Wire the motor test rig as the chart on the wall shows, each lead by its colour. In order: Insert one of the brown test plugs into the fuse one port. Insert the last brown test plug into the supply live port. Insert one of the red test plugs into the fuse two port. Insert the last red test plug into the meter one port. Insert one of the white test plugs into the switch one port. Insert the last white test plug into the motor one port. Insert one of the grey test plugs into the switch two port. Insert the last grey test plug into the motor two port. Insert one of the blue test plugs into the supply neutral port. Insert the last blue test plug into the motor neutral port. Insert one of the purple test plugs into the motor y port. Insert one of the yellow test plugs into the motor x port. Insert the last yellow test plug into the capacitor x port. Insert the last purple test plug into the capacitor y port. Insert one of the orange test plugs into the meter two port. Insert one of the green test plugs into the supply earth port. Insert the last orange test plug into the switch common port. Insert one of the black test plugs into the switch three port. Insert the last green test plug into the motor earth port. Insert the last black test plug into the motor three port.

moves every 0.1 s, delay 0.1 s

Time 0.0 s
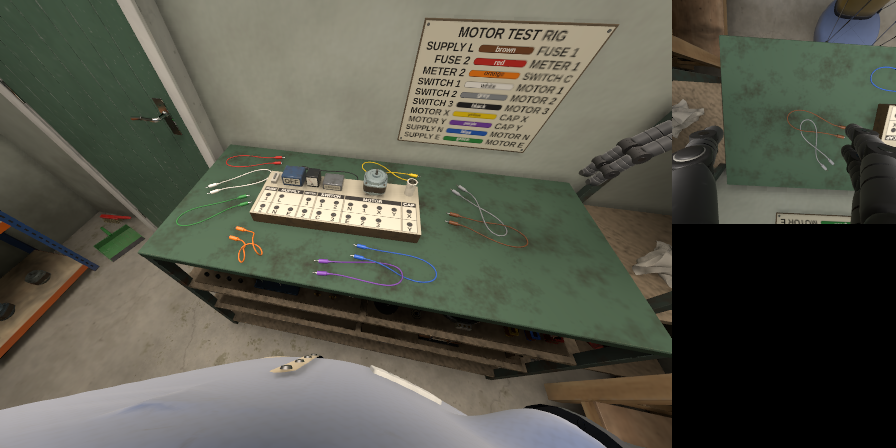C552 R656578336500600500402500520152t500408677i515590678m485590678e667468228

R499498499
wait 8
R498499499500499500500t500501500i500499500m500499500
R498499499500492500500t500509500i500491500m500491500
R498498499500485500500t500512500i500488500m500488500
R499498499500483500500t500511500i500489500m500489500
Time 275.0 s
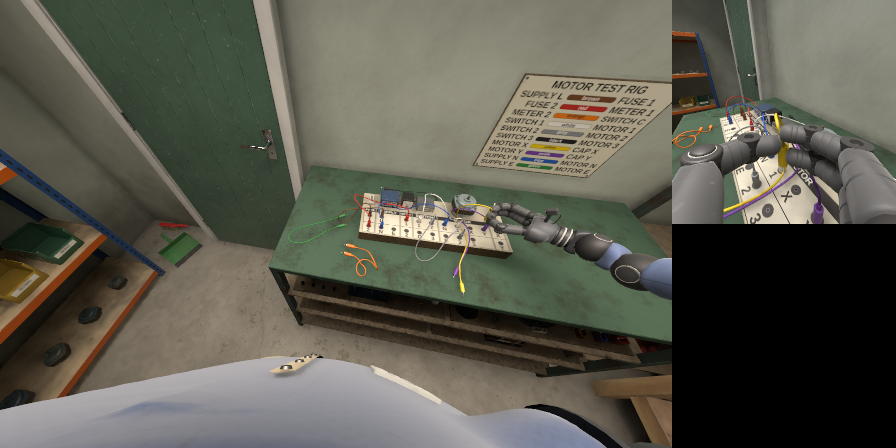C552 R630650375427518566568510572000t500486659i515504660m485513661e695554236

R499512508502500502500e498520514
R499514507501500502500e498524509
R499515507501501502500e498525506
R499514505e497522507
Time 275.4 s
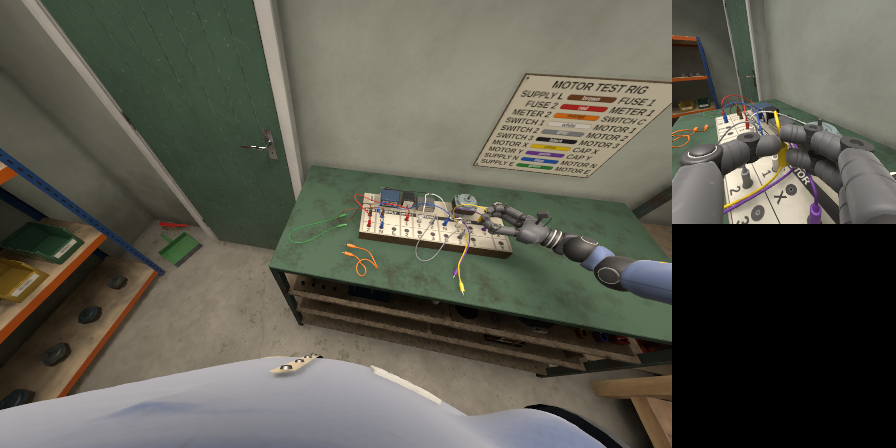C552 R630656379427515566568511572001t500485659i515504660m485513661e694562240

R499514503501500501500e497521507
R498512502t500505497e498518504
R499506501t500504498
hold
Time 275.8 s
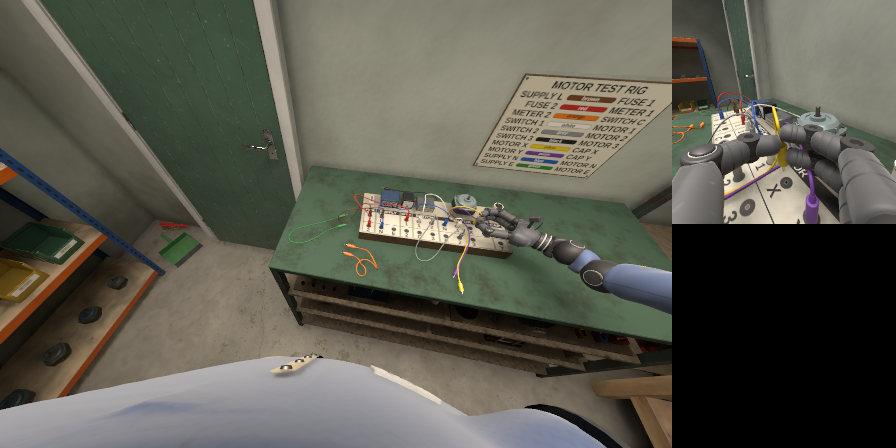C552 R630662381426513566568511573001t500485659i515504660m485513661e693569242

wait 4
R499499499
hold
hold
R499499499
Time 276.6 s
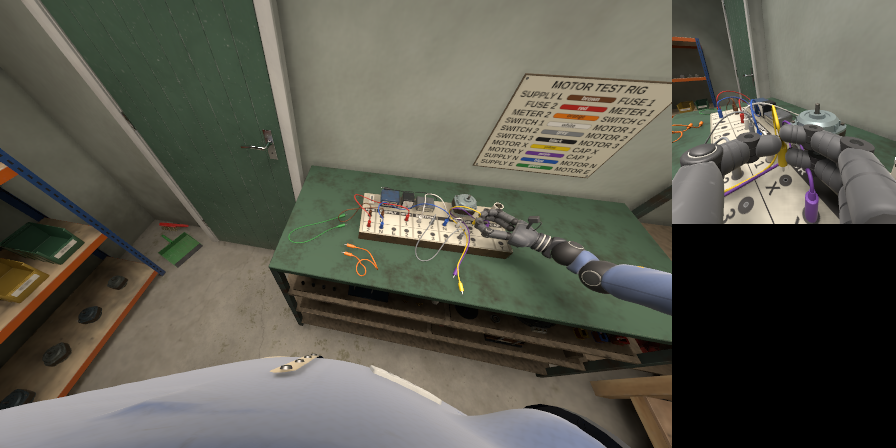C552 R630662381427513567568511572001t500485659i515504660m485513661e693569242

R502504498500501499500
R504508498499501499500e499508500
R501506499499500499500e499509499
R498504500e499508500
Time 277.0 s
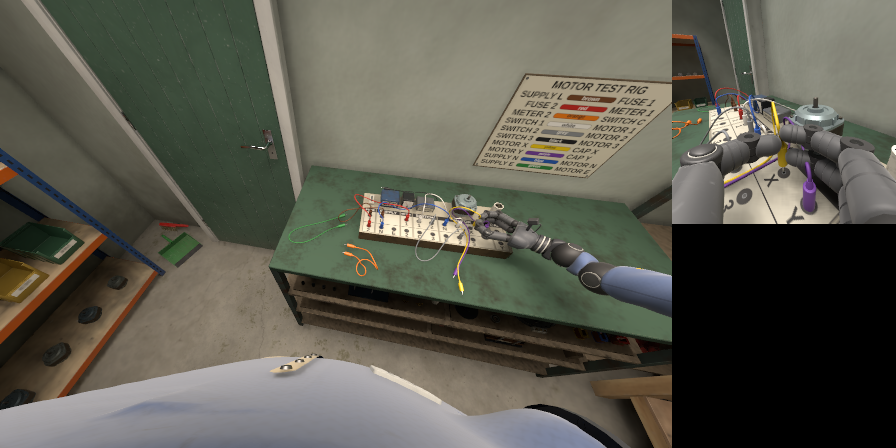C552 R631665381427515567568511572001t500485660i515504660m485513661e693571241

R497503501e498510502
R496503501e498509504
R497502501e499507502
R498501500e499507500
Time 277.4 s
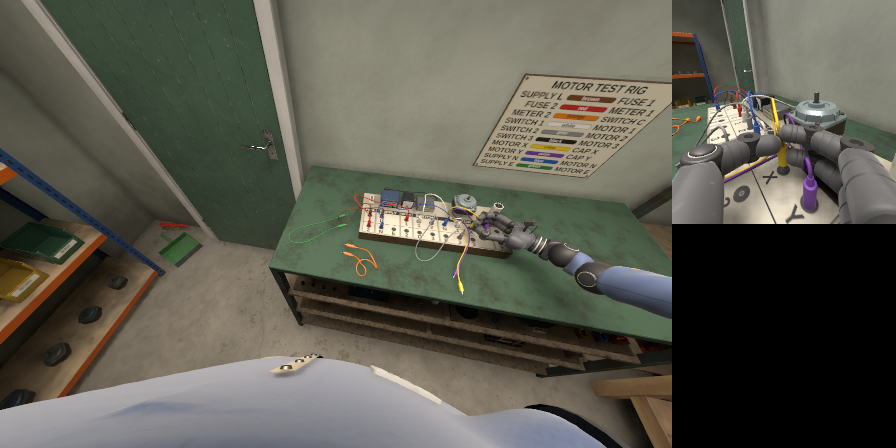C552 R630667382427515567568511572001t500485660i515504660m485513661e693573241

R499501499e499506500
R499502499
Rt500505497
R499500499t500506497i500497498m500495497
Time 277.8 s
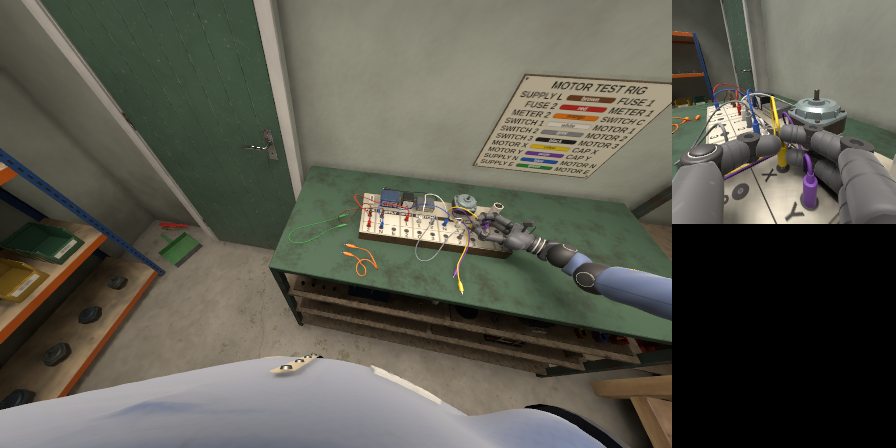C552 R631669382427515567568511572001t500485660i515504660m485513661e693575241

Rm500494497
Rt500507496i500496498
Rt500509495i500495497m500492496
Rt500514491i500491494m500488493
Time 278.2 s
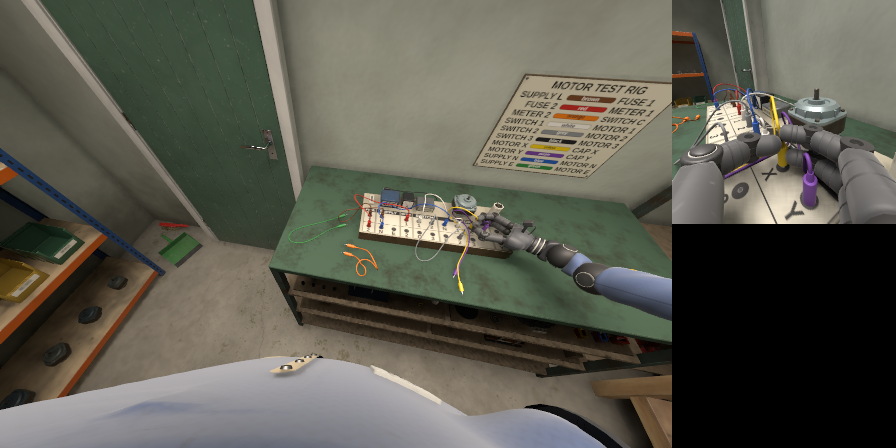C552 R631669382427515567569511572000t500486659i515504660m485513661e693575241

R499500499t500517489i500489492m500485491
R498502499i500489493
R498504499
R499506498
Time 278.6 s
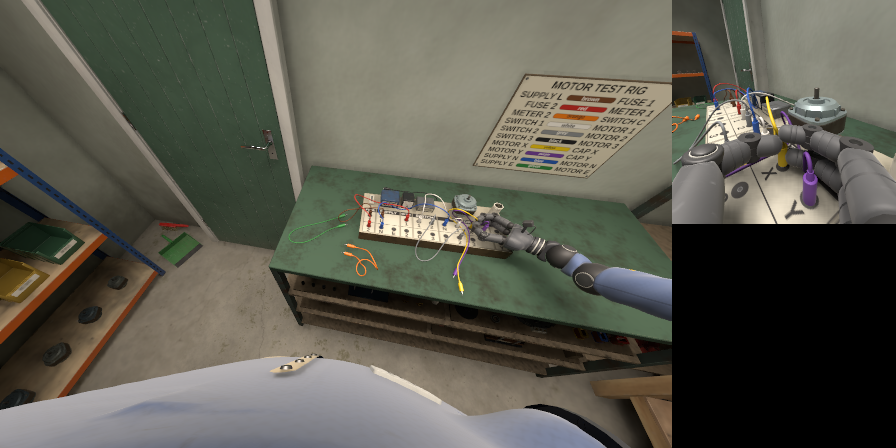C552 R631669382427515567569511572000t500486659i515503659m485513661e693575241

R499508498
R498507498i500489493
R498505499
R498505498
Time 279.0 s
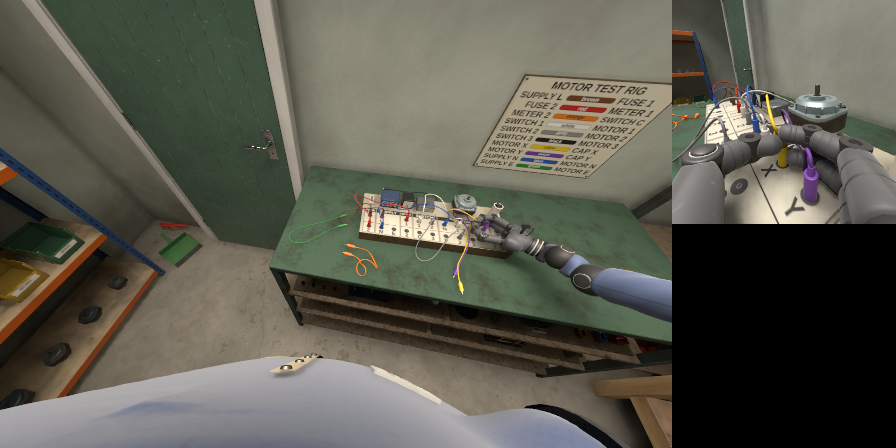C552 R631671382427515567569510572000t500486659i515503659m485513661e693576242

R499506498
hold
hold
R499502498t500514490i500492494m500487492
R499499498t500506495i500502498m500495496
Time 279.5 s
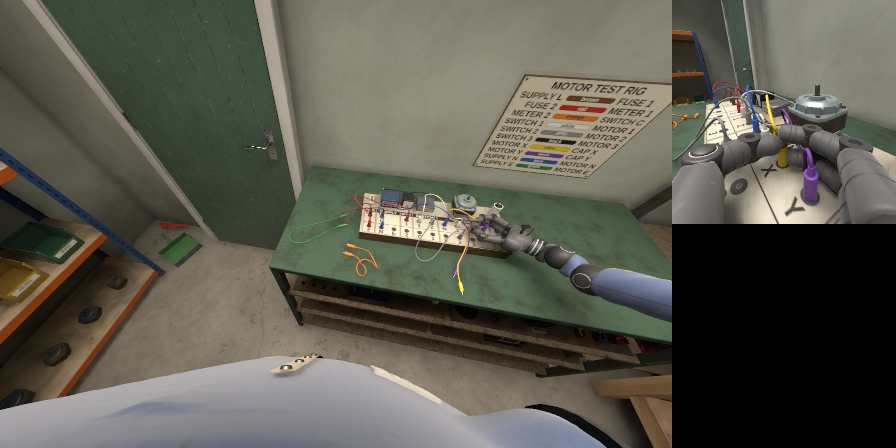C552 R631671382427515567569510572000t500486659i515503659m485513661e693576242

R500499498t500496498i500514500m500504498
R500499497t500492499i500517501m500508499
R500498497t500491500i500517502m500509500
R500497498i500509502m500508501
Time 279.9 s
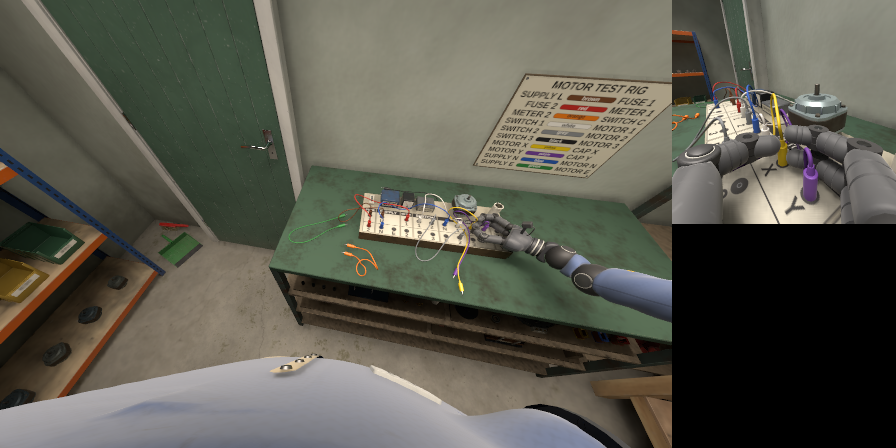C552 R631670381427515567569511572012t500481658i515515659m485517659e693576241

Rt500498500i500503500m500506500
hold
Rt500501500m500502500
hold
